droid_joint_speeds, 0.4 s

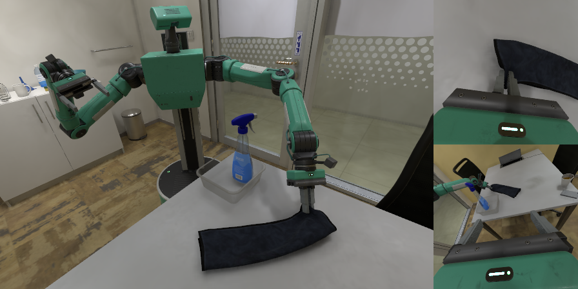R joints 44 45 -4 120 -93 82 5, 560 -245 1103, 53 72 -44, 75 -64 -15, 110. L joints 88 42 -108 53 -85 39 27, 858 454 794, 58 -4 -82, 18 -97 18, 8. Torso joints 519. Camera 1304 172 1322, -86 2 -51, 6 100 -6

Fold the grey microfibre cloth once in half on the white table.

[0.00, 0.00, 0.00, 0.00, 0.00, 0.00, 0.00, 0.00, -0.05, 0.01, 0.03, -0.05, 0.04, -0.03, -0.09, 0.93, 0.000]
